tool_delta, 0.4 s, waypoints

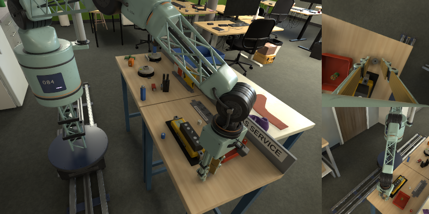R 214 617 385, -1 100 0, -84 0 -55, 44. Camera 646, 3 62 78, 100 -5 0

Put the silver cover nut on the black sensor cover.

R500500503500501500500
